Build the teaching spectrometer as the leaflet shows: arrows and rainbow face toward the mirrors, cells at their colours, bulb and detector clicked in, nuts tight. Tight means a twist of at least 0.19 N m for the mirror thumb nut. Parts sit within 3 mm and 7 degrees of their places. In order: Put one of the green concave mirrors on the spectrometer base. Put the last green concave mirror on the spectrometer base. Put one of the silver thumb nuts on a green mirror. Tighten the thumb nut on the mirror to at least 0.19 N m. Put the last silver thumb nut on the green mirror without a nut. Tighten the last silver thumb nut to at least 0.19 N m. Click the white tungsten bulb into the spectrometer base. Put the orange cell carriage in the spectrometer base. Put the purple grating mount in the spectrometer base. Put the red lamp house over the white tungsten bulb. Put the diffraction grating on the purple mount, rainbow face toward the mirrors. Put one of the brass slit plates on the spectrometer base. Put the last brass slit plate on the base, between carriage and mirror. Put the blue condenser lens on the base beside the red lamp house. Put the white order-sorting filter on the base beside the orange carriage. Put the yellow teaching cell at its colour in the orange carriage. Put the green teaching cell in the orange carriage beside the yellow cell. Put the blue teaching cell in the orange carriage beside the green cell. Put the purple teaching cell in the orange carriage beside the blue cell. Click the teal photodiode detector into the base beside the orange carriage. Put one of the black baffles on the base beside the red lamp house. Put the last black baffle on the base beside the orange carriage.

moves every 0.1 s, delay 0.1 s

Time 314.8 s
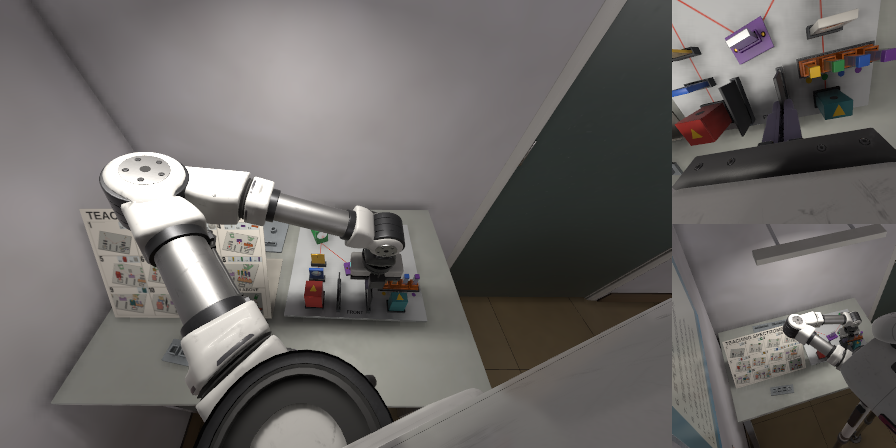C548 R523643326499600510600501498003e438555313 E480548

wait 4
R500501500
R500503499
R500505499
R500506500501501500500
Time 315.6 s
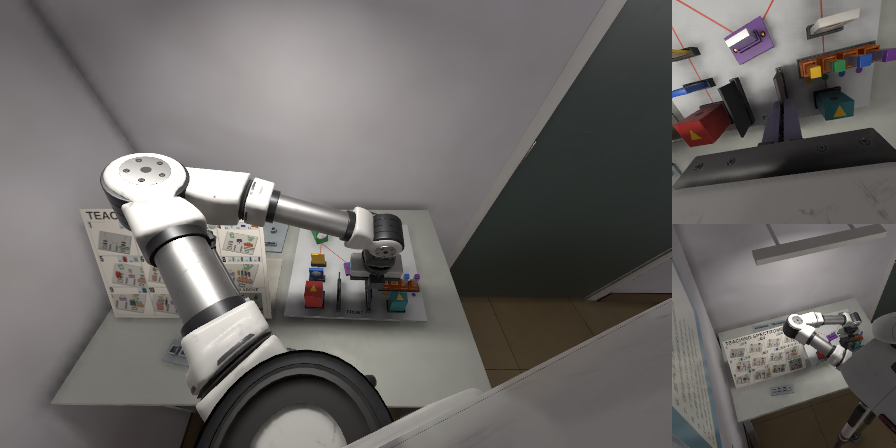C548 R523644326499600510600501498003e438556313 E480548

R500506500
R500506500500500500500
R500505500
R500505500
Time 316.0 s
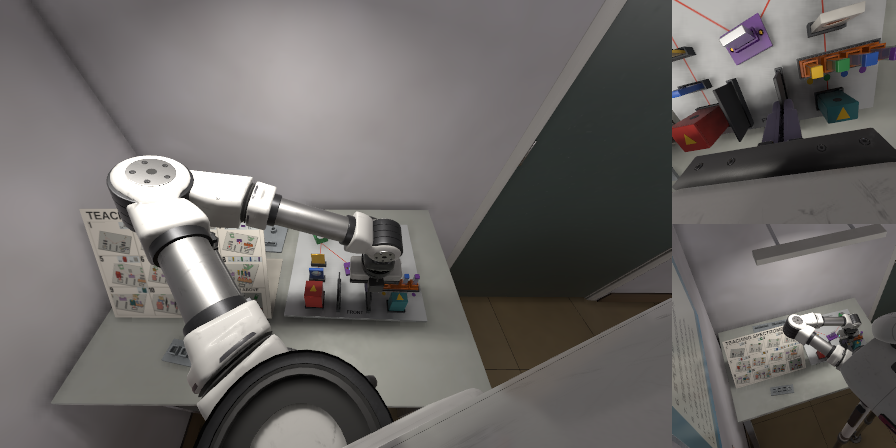C548 R523647326500599510600501498003e439558314 E480548

R500506500
R500506500
R500506500
R500505500
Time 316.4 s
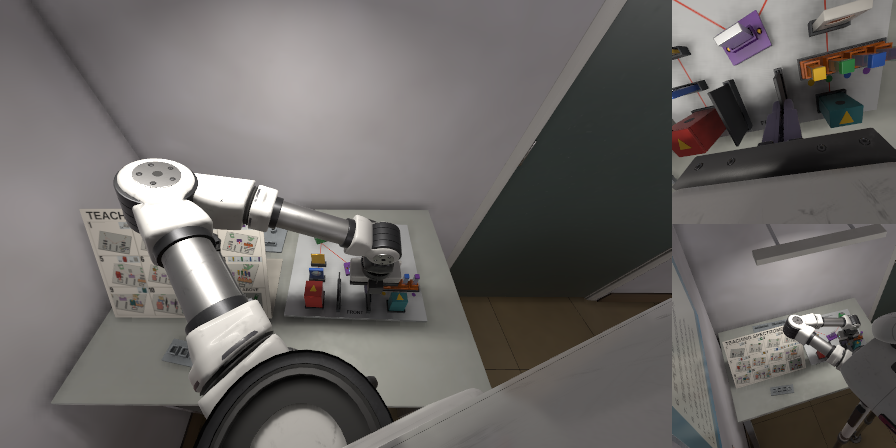C548 R523649326500599510600501498003e439559315 E480548

R500504500
R500500500
hold
hold
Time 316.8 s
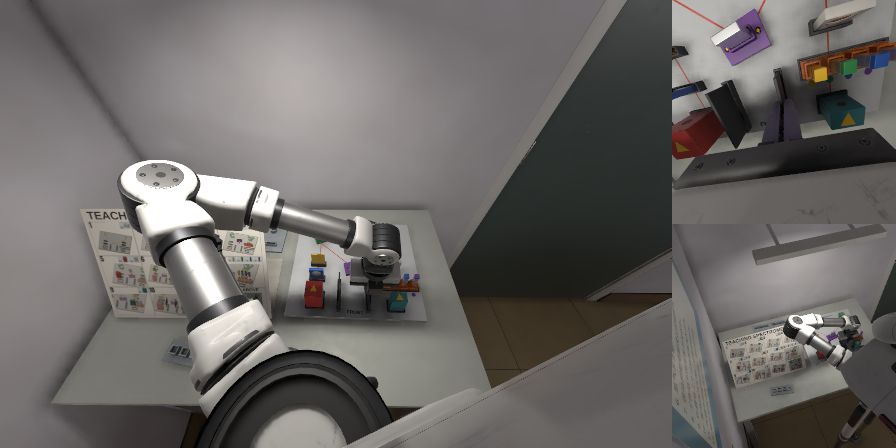C548 R523650326500599510600501498003e439559315 E480548

hold
hold
hold
R500500500500500500511
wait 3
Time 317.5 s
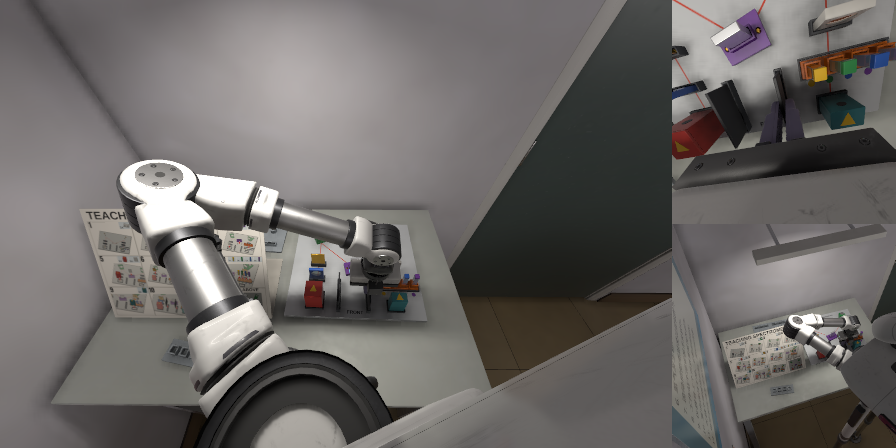C548 R523650326500599510600501498014e439559315 E480548

hold
hold
R499495500
R499486500
R499477500
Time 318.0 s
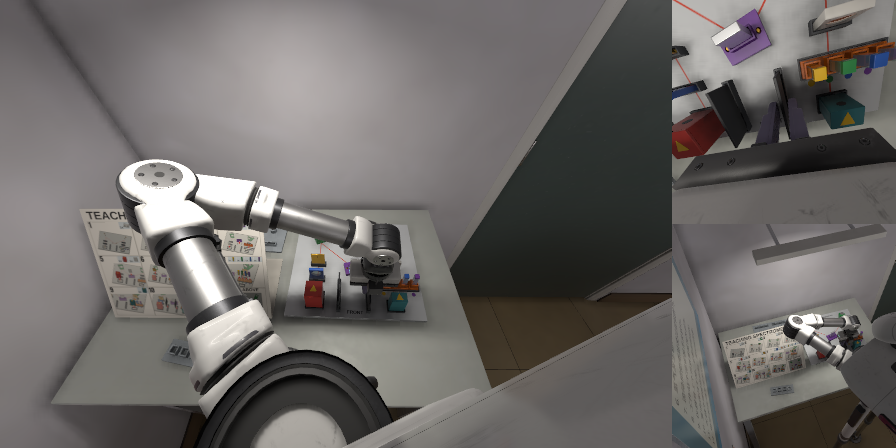C548 R522648326500599510600501498014e438557314 E480548

R497473501
R488472502
R474473503
R461474504500500500540
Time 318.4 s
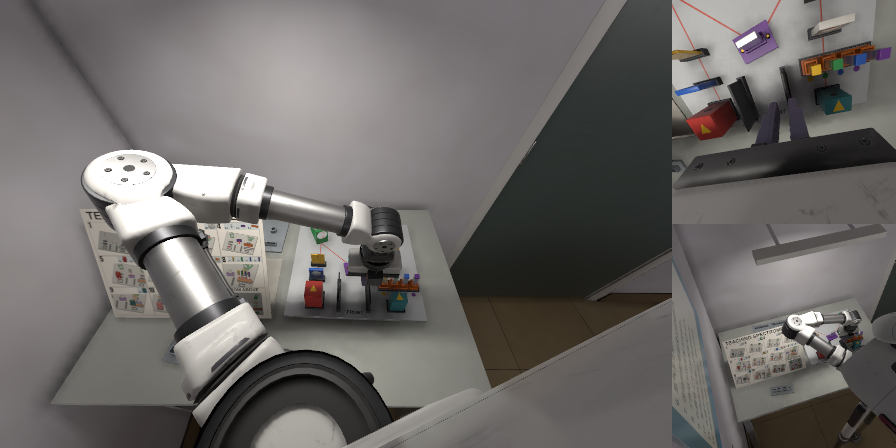C548 R519636326500599511600501498014e432550305 E480548

R452475506500500500540e458507449
R449479506500500500540e459517447
R452485506500500500540e469511450
R463493505500500500540
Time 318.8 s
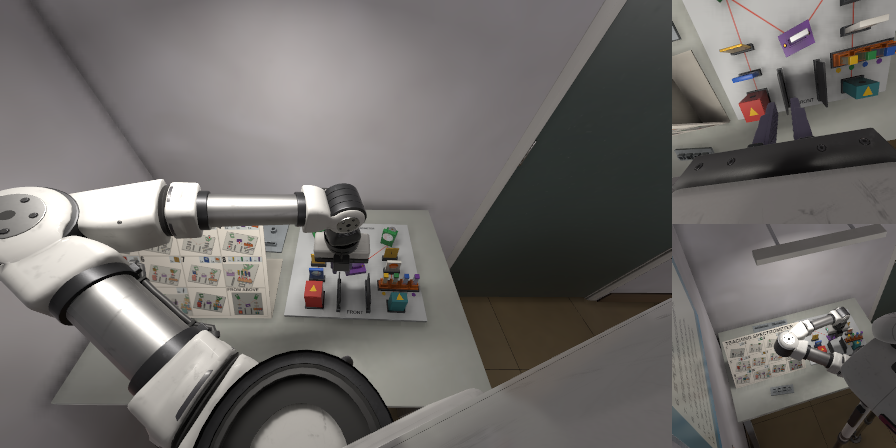C548 R498626328500599511600500497034e417553282 E480548

R478502502500500500540
R489507501500500501540
R495506501500500501540
R498502501500500500540
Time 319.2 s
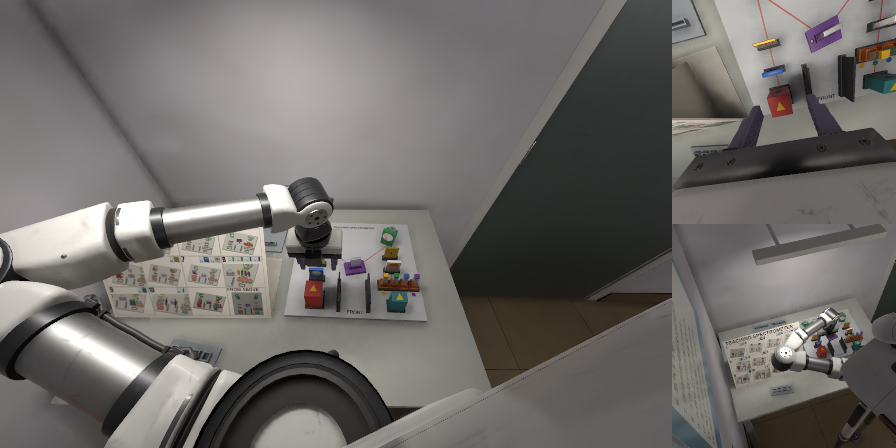C548 R490627329500599511600501497077e414555276 E480548

hold
hold
hold
hold
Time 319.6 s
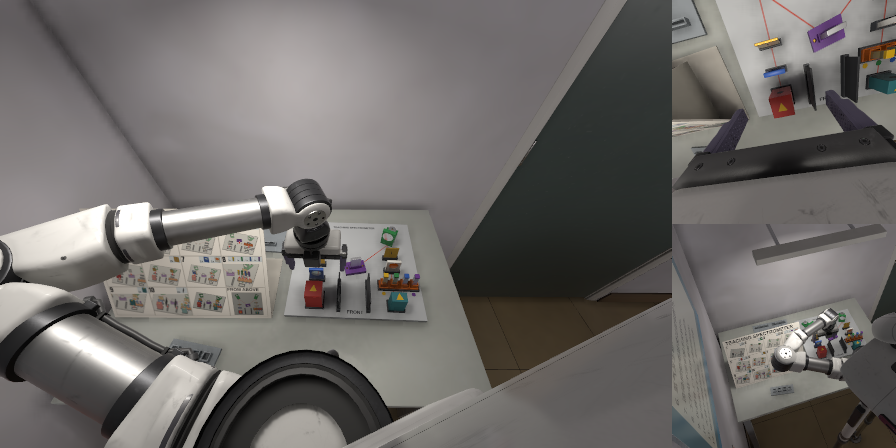C548 R489627329500599511600500497109e413555276 E480548

hold
hold
hold
hold
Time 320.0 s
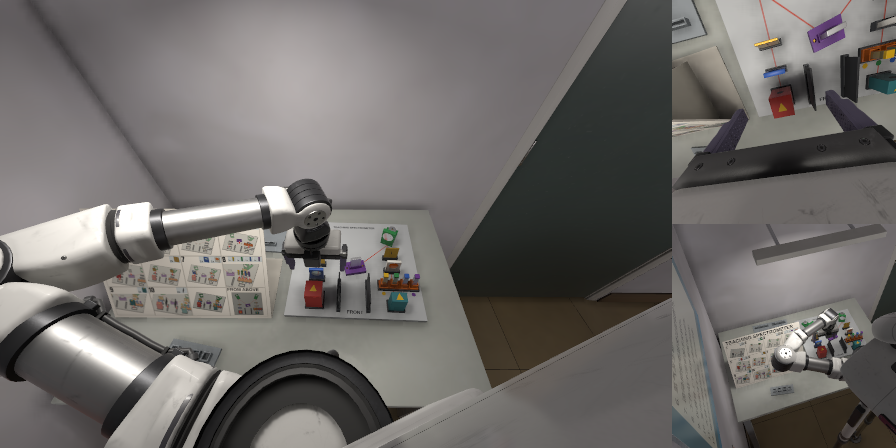C548 R489627329500599511600500497109e413555276 E480548

hold
hold
hold
hold
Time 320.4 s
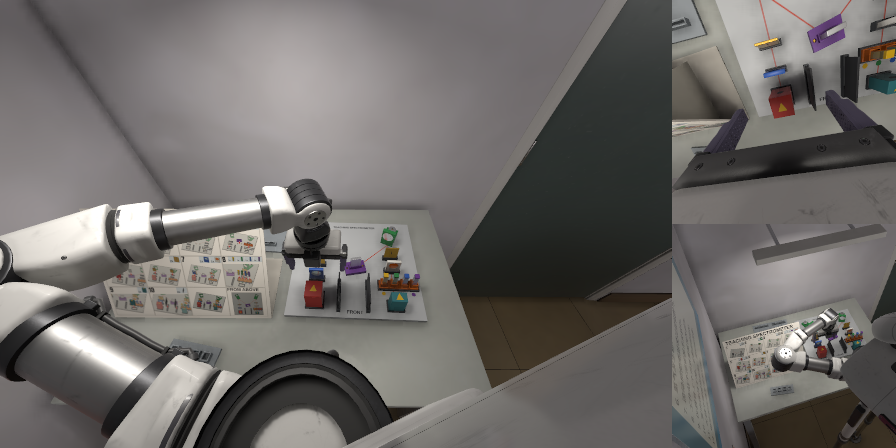C548 R489627329500599511600500497109e413555276 E480548

done
